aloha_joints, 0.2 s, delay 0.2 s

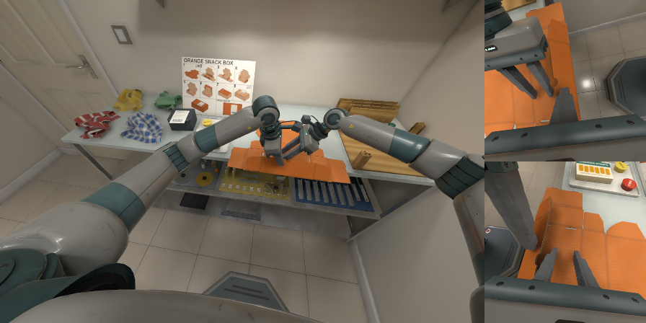R joints 76 36 -84 88 -77 60 -46, 665 -75 869, 1 58 -81, 100 0 1, 40. L joints 61 13 -58 103 -117 97 -17, 591 -65 903, 12 -33 -94, -99 0 -13, 0. Torso joints 675. Base. Head 10 48. Camera 132 13 1398, 66 12 -74, 17 -98 0
[1.071, 0.225, -1.012, 1.789, -2.044, 1.697, -0.292, 0.00, 1.320, 0.632, -1.458, 1.533, -1.346, 1.053, -0.801, 0.31, 0.675, 0.000, 0.000, 0.000, 0.176, 0.837]

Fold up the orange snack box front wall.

[1.090, 0.288, -0.966, 1.929, -1.987, 1.728, -0.225, 0.00, 1.315, 0.628, -1.466, 1.532, -1.353, 1.053, -0.799, 0.32, 0.674, 0.000, 0.000, 0.000, 0.178, 0.837]
